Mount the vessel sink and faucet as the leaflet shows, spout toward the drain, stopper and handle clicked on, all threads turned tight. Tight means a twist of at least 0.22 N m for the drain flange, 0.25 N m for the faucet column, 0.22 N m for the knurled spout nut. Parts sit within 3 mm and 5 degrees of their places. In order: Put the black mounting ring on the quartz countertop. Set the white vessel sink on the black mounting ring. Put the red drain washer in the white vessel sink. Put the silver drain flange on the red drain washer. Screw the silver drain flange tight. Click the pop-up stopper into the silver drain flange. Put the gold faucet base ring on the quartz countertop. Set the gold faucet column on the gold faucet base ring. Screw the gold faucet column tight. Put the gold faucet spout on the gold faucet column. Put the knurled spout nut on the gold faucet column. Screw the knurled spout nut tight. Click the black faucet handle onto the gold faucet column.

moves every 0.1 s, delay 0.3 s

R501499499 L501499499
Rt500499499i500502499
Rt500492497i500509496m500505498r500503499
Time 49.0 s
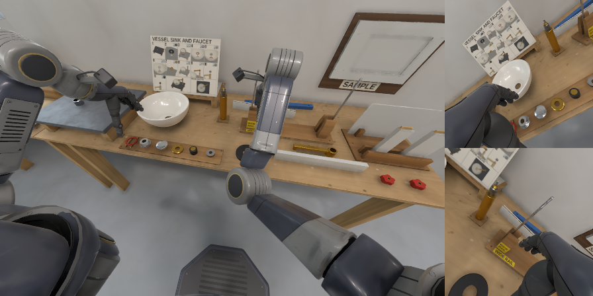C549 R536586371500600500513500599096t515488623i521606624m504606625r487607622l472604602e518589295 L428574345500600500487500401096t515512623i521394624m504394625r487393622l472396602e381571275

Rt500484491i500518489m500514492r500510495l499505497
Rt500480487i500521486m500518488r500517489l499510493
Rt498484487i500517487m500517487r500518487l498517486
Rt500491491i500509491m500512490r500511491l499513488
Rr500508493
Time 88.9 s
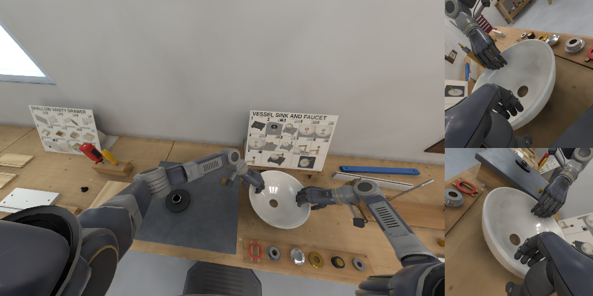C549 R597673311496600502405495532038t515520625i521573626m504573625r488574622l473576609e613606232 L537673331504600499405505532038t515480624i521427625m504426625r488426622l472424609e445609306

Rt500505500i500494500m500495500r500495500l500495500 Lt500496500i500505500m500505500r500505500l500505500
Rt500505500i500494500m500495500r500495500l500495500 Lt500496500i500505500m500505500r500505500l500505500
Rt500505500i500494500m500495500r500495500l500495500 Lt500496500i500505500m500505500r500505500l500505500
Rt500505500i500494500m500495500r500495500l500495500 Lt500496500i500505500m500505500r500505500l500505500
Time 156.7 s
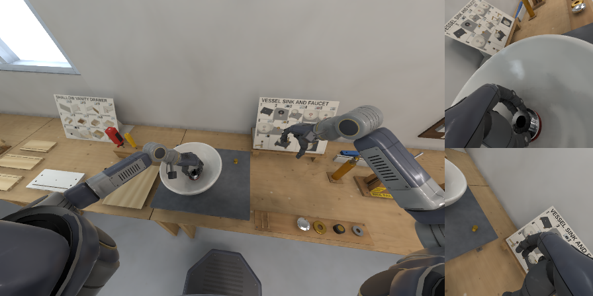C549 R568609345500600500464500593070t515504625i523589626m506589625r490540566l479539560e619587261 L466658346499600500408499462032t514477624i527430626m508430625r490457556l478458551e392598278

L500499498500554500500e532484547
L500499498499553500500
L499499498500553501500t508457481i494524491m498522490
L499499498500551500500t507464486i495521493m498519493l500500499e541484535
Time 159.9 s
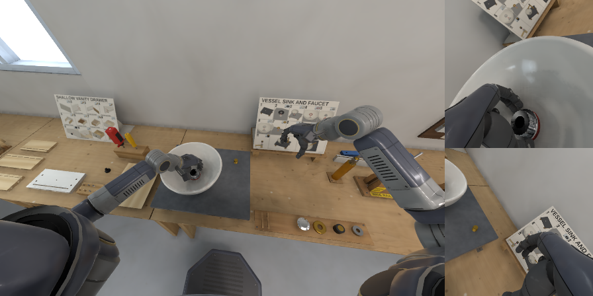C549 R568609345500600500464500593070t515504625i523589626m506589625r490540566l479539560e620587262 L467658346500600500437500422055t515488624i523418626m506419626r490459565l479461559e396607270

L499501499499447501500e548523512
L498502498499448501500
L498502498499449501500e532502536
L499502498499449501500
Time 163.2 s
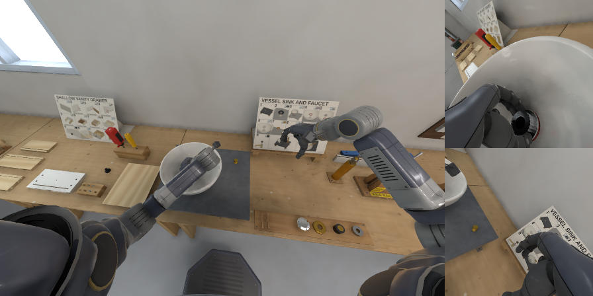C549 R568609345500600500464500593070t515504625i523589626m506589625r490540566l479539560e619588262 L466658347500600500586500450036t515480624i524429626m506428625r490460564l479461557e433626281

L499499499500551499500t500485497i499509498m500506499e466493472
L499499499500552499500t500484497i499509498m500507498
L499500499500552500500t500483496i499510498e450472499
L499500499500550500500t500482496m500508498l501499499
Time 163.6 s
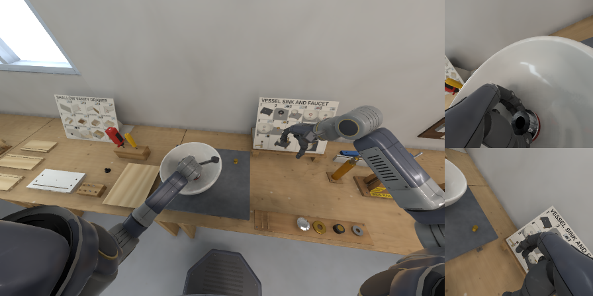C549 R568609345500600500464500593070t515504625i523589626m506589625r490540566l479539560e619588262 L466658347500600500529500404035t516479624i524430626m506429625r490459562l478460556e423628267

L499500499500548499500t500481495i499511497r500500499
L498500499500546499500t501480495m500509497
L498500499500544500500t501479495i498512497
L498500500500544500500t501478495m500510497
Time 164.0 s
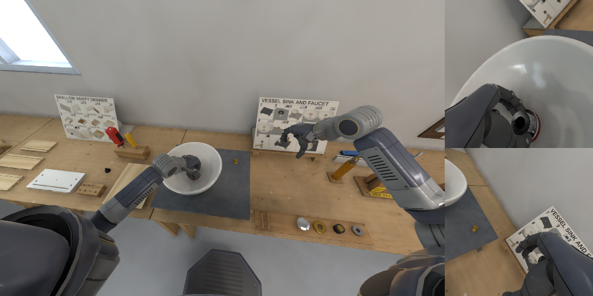C549 R568609345500600500464500593070t515504625i523589626m506589625r490540566l479539560e620588262 L467658347499600500454500411034t515479624i524430626m506429625r490459562l479460556e404617265

L498499500500546500500t501477494i498513497m500511497
L498499500500548500500
L499499501500551500500t501475493i498515496m500512496r500499499l500500499
L499499501500553500500
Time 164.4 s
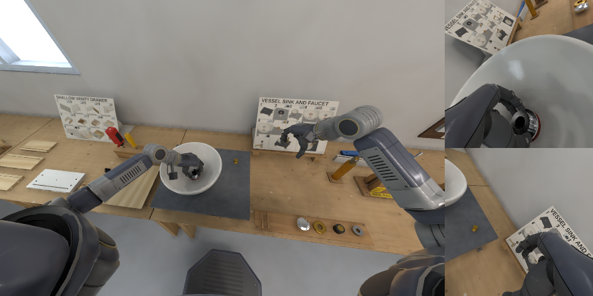C549 R568609345500600500464500593070t515504625i523589626m506589625r490540566l479539560e619587262 L466658346500600500412500453034t515478624i524430625m506429625r490459561l479460555e393601276

L499499500500553500500t501473492i498516496m500514495e531482549
L499499500500553501500
L500499500500554501500t502471491i497517495r499500499
L500499500500552501500t503470490i497517495m499515494l500500499e542482537
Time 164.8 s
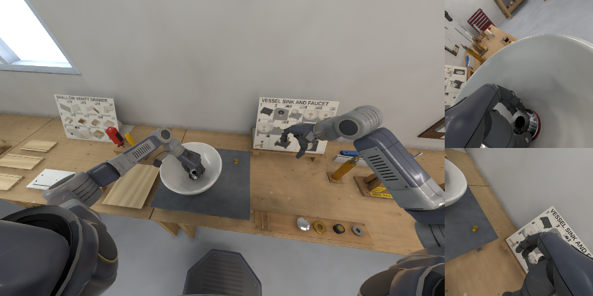C549 R568609345500600500464500593070t515504625i523589626m506589625r490540566l479539560e619587262 L466658347500600501404500526033t515478624i524430626m506429625r490458560l479460554e401597293

L500499500500542501500
L500499500500530501500t503468489i498518495m500516494
L500498500500517500500t503467488m500516494r500500499
Lt503466488i497519494m500517494
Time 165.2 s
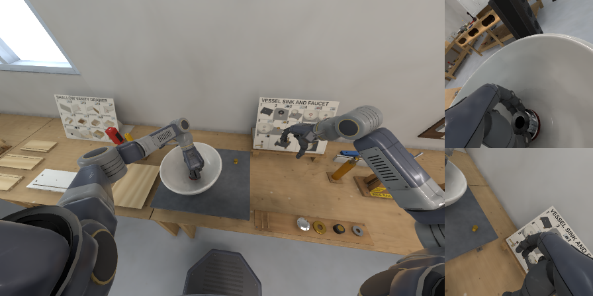C549 R568609345500600500464500593070t515504625i523589626m506589625r490540566l479539560e619588261 L466658346500600500458500591033t515478624i524430625m506429625r490458559l478460554e416589310

Lr500499498l500499499
Ll500499498
Lt502472491i498516496m500514495l500500499
L500499500t501490498i499505499m500505499r500501501l500501500
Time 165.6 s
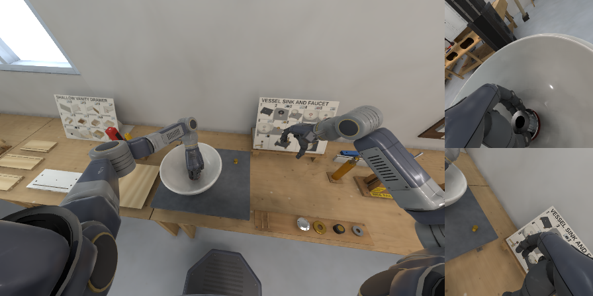C549 R568609345500600500464500593070t515504625i523589626m506589625r490540566l479539560e619588261 L466658346501600500478500598033t515477624i525430626m506429625r490459559l478460553e422587314

L500499500500499500500t500501500i500499500m500499500l500501501
L500500499500498500500t500502500i500498500m500498500
L500500499500496500500t500503500i500498500m500497500
L500500499500487500500t500504500i500497500m500497500
L500500499500476500500t500510500i499490500m500491500r500500502l501500503e484504490
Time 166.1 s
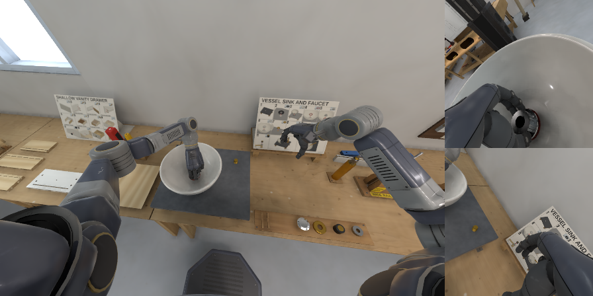C549 R568609345500600500464500593070t515504625i523589626m506589625r490540566l479539560e619588261 L466658347500600500478500597035t515478624i525428626m506428625r490459558l478460552e423587314

L500499499501463500500t500508500i499491499r500502503
L499499499500452500500t500504500i499495500m500495500r500502504
L499499498500448500500r500502503l500500502e463517463
L499499498500447500500i500501500m500501500r500500502
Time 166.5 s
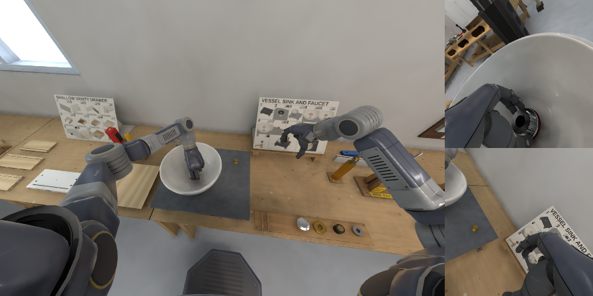C549 R568609345500600500464500593070t515504625i523589626m506589625r490540566l479539560e619588261 L466658347500600500458500591046t515484624i525423626m506423625r490459559l478460553e419588311

L499500499500446500500r500500502l500500502e469515456
L500500499500447500500
L500499499500449500500r500500502
L501499498500450499500r500499501l500500501e491518461
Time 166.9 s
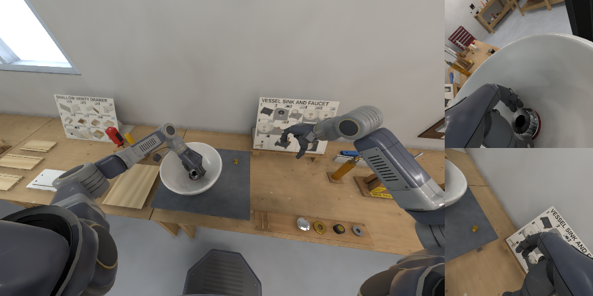C549 R568609345500600500464500593070t515504625i523589626m506589625r490540566l479539560e620588261 L466658347499600500407499537055t515488624i524418626m506418625r490461563l478460557e403595296

L501499498500452499500r500499501e500523465
L501499499500455500500r500499501
L500500500500455500500l501501501e518530475
L500500500500453500500
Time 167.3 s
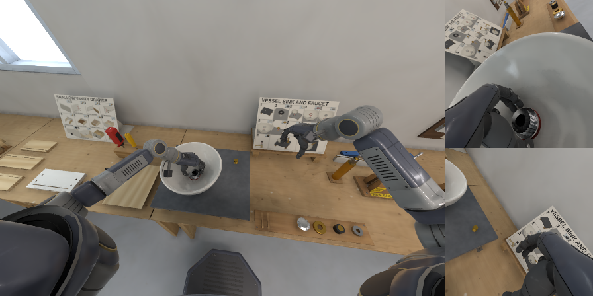C549 R568609345500600500464500593070t515504625i523589626m506589625r490540566l479539560e620588262 L466658347499600500408499460054t515488624i524419625m506418625r490461565l478460558e395602277

L500500500500451501500
L499500500500448501500
L499500499500447501500e552529502
L499501498499447501500
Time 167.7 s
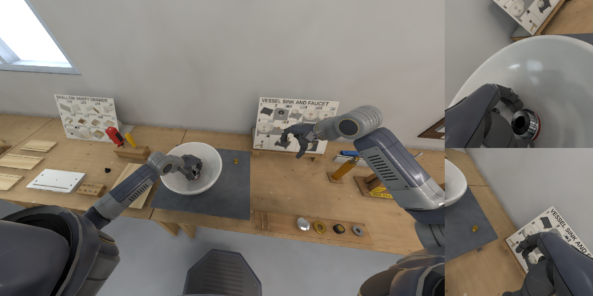C549 R568609345500600500464500593070t515504625i523589626m506589625r490540566l479539560e620587262 L466658347501600500455500411054t515488624i524419625m506419625r490460566l479461559e402615265

L498502498499448501500e534506530
L498503498499448501500
L499501499499450501500
L500500498499459501500e521491538
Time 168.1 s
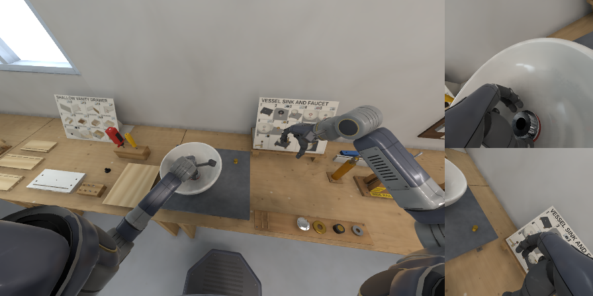C549 R568609345500600500464500593070t515504625i523589626m506589625r490540566l479539560e619587262 L466658347501600501532500405054t515488624i524419625m506419625r490460566l479461559e423628265

L500499498499470501500
L500499499500484500500
hold
hold
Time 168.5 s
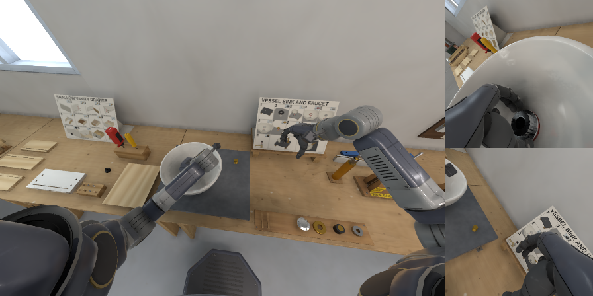C549 R568609345500600500464500593070t515504625i523589626m506589625r490540566l479539560e619587262 L466658347500600500586500450054t515488624i524419625m506419625r490460566l479461559e434626280

hold
L499500499t500496500i500504500m500504500
L499500499500501500500t500495500i500505500m500505500
L499500499500502500500t500495500i500505500m500505500
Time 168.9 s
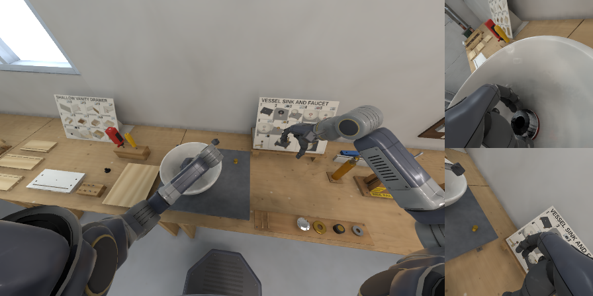C549 R568609345500600500464500593070t515504625i523589626m506589625r490540566l479539560e619587262 L466658347500600501593500462054t515488624i524419625m506419625r490460566l479461559e436625283

L499499499500502500500t500496500i500505500m500505500
L499499499500502500500t500496500i500505500m500505500
Lt500496500i500505500m500505500
L500500499500501500500t500496500i500505500m500505500
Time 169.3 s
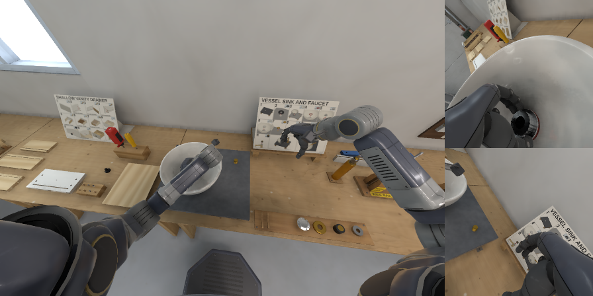C549 R568609345500600500464500593070t515504625i523589626m506589625r490540566l479539560e619587262 L466658347500600500592500461045t515484624i524423625m506423625r490460566l479461559e436625283

L500500499500502500500t500501500i500505500m500505500
Lt501492498i500504499m500504498
L500500499500502500500t502472492i498512496m500512495r500500498l500500498
Lt504456482i497520493m500520491r500500497
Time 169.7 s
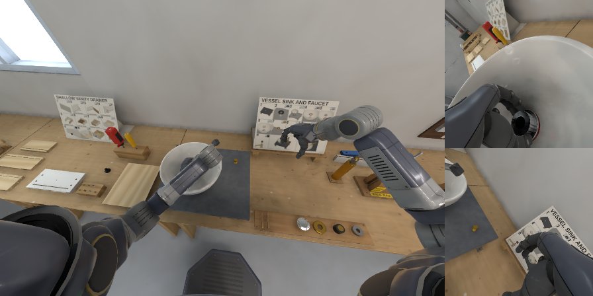C549 R568609345500600500464500593070t515504625i523589626m506589625r490540566l479539560e619587262 L466658347500600500591500459037t515481625i524429626m506428626r490460566l479461559e436626283

L499499499500503500500t505452478i497524492m499523490l501500497
L499499499500512500500i497525492m499524490r500500497
L499499499500523499500r500500497l501499498
L498500499500536499500i497525491r500500497l500500498e480506471
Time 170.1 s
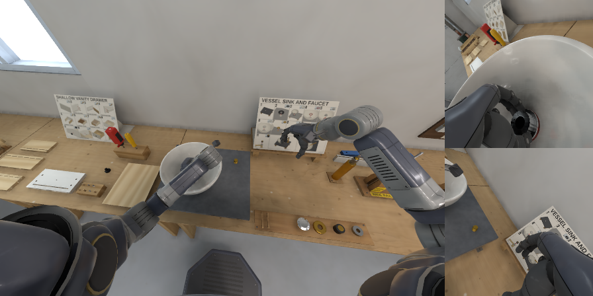C549 R568609345500600500464500593070t515504625i523589626m506589625r490540566l479539560e619587262 L466658347500600500590500457033t516478624i523431625m506429625r490460564l479461558e435626282

L498500499500546500500r500500497l500500498
L499500499500549500500e478504461
L499499499500550500500r500499497l500499498e472497469
L499499499501552500500e462487482
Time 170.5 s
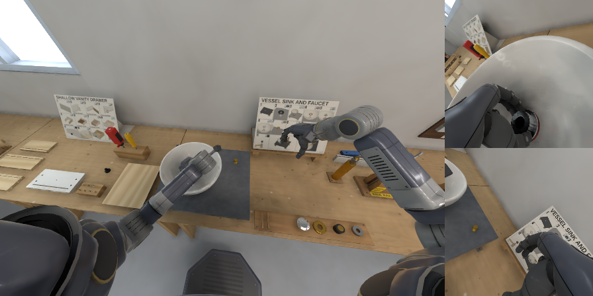C549 R568609345500600500464500593070t515504625i523589626m506589625r490540566l479539560e619587262 L466658347500600500570500429032t516478624i523431625m506430625r490460561l479460555e430628274

L499499499501553500500
L499499499500551499500t503453478r500499498l500499498
L499500499499549499500
L498500499500548500500
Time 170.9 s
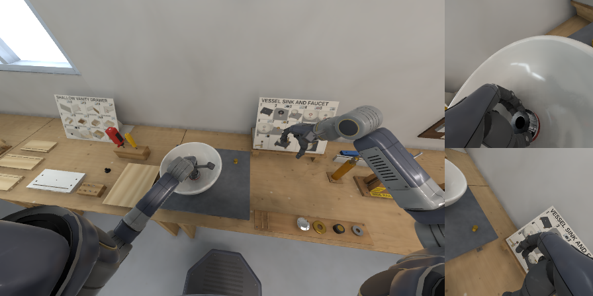C549 R568609345500600500464500593070t515504625i523589626m506589625r490540566l479539560e619588262 L466658347500600500501500400032t516478624i523431625m506430625r490459558l479460553e418627261

L498500499500547500500r499498499
L498500500500546500500
L498499500500548500500
L498499501500550500500
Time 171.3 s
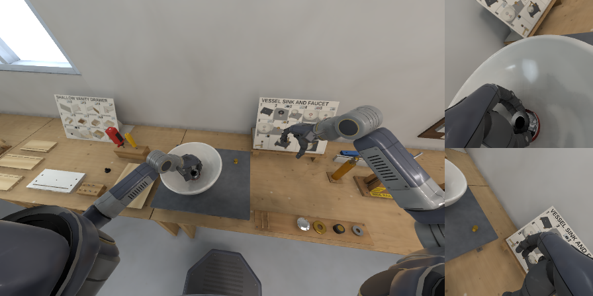C549 R568609345500600500464500593070t515504625i523589626m506589625r490540566l479539560e619588262 L467658346500600500432500427032t516478624i523431625m506430625r490459556l478459551e399611268

L498499501500552500500
L498499501500553500500
L499499501500554500500e531479550
L499499501500554500500
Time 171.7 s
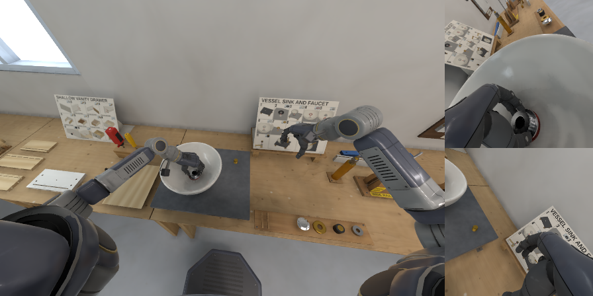C549 R568609345500600500464500593070t515504625i523589626m506589625r490540566l479539560e619588262 L466658346499600500400499490032t516478624i523431625m506430625r490457556l478459551e397601283

L499499501500553500500
L500499501500549501500e539482535
L500499501500540501500
L500498501500528500500
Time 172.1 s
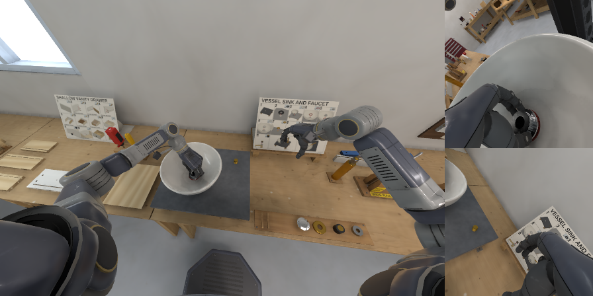C549 R568609345500600500464500593070t515504625i523589626m506589625r490540566l479539560e619588262 L466659346500600501424500565032t516478624i523431625m506430625r490457556l478459551e409594303

L500498500500514500500
hold
hold
Lt501468489i498516495m500516494
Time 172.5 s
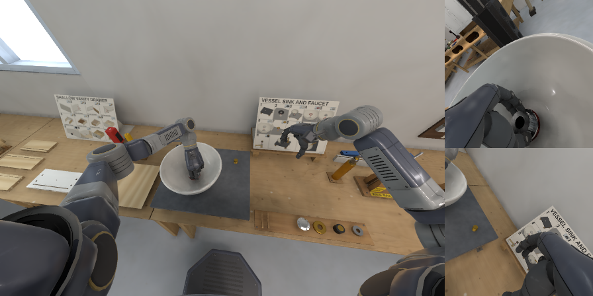C549 R568609345500600500464500593070t515504625i523589626m506589625r490540566l479539560e619587262 L466658346501600500474500597032t516478624i523431625m506430625r490457556l478459551e421588313

L500499500500499501500t500492499i500504499m500504499
L500499500500498501500t500501500i500499500m500499500
L500499500500496500500t500502500i500498500m500498500
L500500500500487500500t500503500i499497500m500497500
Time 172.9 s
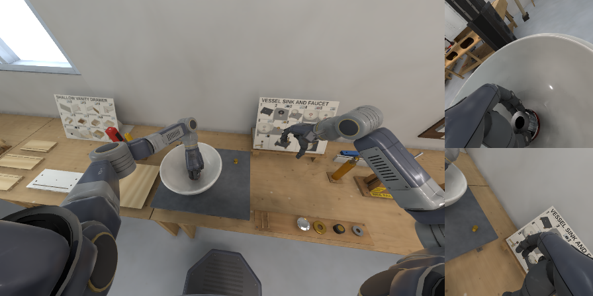C549 R568609345500600500464500593070t515504625i523589626m506589625r490540566l479539560e619587262 L466658346501600500478500598033t515478624i523431625m506430625r490457556l478459551e422588313

L500500499500476500500t500506500i499496500m500496500r500501501l500500501e485505491
L500500499500463500500t500510500i500488500m500489500r500502504l500501503
L500500499500452500500t500507500i500488500m500488500e466515470
L500500498501448500500t500503500i500495500r500501507l501502505
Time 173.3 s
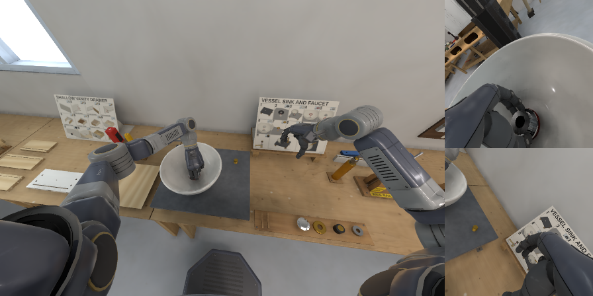C549 R568609345500600500464500593070t515504625i523589626m506589625r490540566l479539560e619587261 L466658347500600500468500595039t515480624i524427626m506426626r490457556l478459551e421589312

L499499498501447500500i500501500m500501500l500500503e466518457
L499499499500446499500i500503500m500504500l500500503
L500499499500447499500r500500502e477517455
L501499499500450500500r500500502l501500502
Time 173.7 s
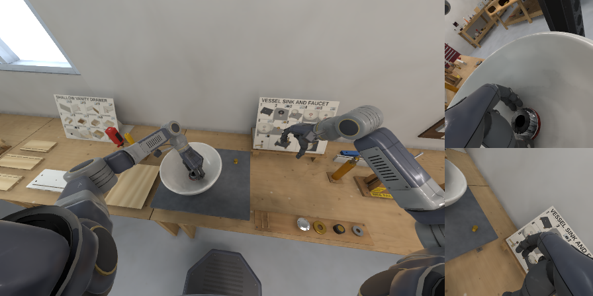C549 R568609345500600500464500593070t515504625i523589626m506589625r490540566l479539560e619587261 L466659346499600500422500563058t515489624i523416626m506415626r490459559l478460554e407595300

L500499499500452500500t500499500
L500500499500454499500
L501500498500455499500l500501501
L501499498499455500500
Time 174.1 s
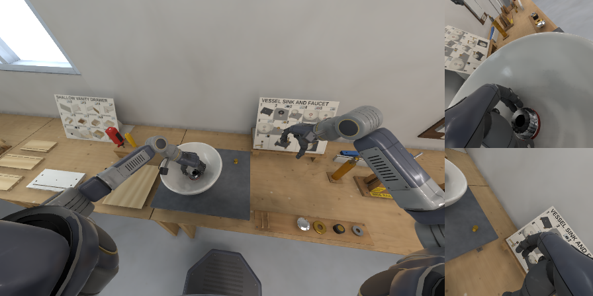C549 R568609345500600500464500593070t515504625i523589626m506589625r490540566l479539560e620588262 L466659347499600500401499487055t515488624i523418626m506418626r490459564l478460557e397602281

L501499499500453500500
L500500501500451501500
L499500501500449501500
L499500499500447501500e551530501
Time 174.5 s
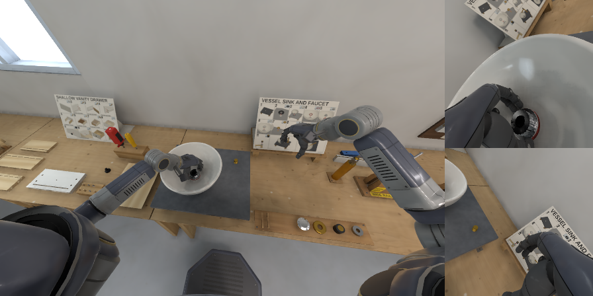C549 R568609345500600500464500593070t515504625i523589626m506589625r490540566l479539560e620588262 L466659346500600500438500421054t515488624i523418626m506418626r490459566l478461559e398611268

L498501498499447501500
L498502498499448501500e536508529
L499502498499448501500
L499501499499449501500e525492544
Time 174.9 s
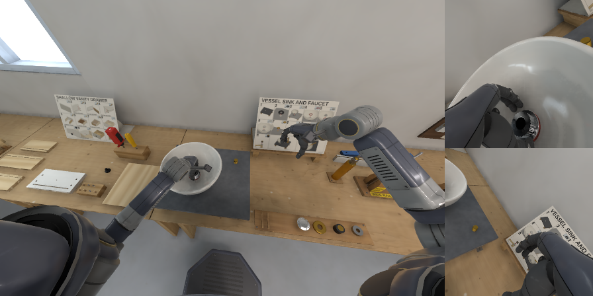C549 R568609345500600500464500593070t515504625i523589626m506589625r490540566l479539560e619587262 L466658347501600500500500400054t515488624i523418626m506418626r490459566l478461559e418626263

L500500498499458501500
L500499498499469501500
L499500498500483500500
L499500499500494500500
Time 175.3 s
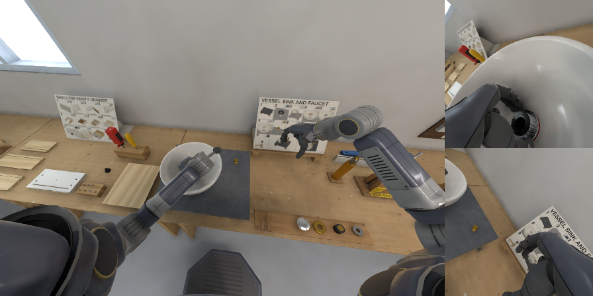C549 R568609345500600500464500593070t515504625i523589626m506589625r490540566l479539560e619587262 L466658347501600501578500437054t515488624i523418626m506418626r490459566l478461559e431627277

hold
hold
L499500499500501500500t500497500i500503500m500504500
L499500499500502500500t500495500i500505500m500505500
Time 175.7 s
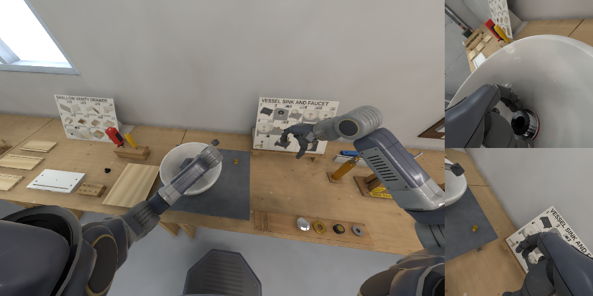C549 R568609345500600500464500593070t515504625i523589626m506589625r490540566l479539560e619588261 L466658347500600500593500463054t515488624i523418626m506418626r490459566l478461559e436626283

Lm500505500
L499499499500502500500t500496500i500505500m500506500
Lt500496500i500505500m500505500
L500500499500501500500t500496500i500506500m500506500
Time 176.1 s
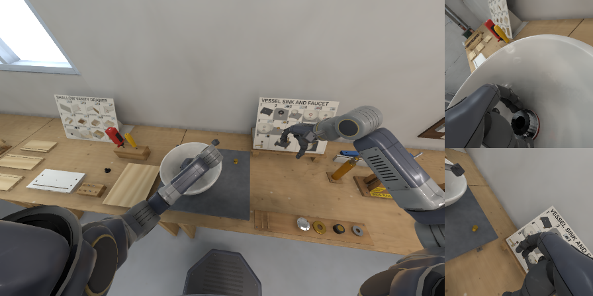C549 R568609345500600500464500593070t515504625i523589626m506589625r490540566l479539560e619588261 L466659347500600500592500462049t515485624i523421626m506421626r490459566l478461559e436626283

L500500499500502500500t500501500i500506500m500501500
Li500506500
L500500499500502499500t500499500i500501500m500502499
L500500499500502499500t500490499i500504499m500506499r500500499l501500499
